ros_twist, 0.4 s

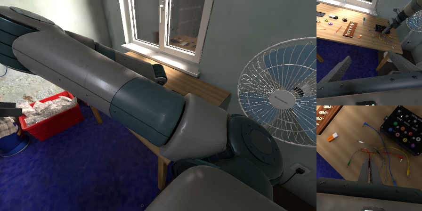R 465 -466 100, 31 -23 -92, -87 -45 -18, 6. L 664 -10 294, -11 -81 -57, -95 -8 30, 128. Camera 108 -65 585, 46 -58 -67, -78 -62 0

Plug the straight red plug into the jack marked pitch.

right_twist: {linear: {x: -0.017, y: -0.114, z: 0.013}, angular: {x: -0.63, y: -0.22, z: -0.13}}
right_gripper: {position: 0.000}
left_twist: {linear: {x: 0.000, y: 0.000, z: 0.000}, angular: {x: 0.00, y: 0.00, z: 0.00}}
left_gripper: {position: 0.128}
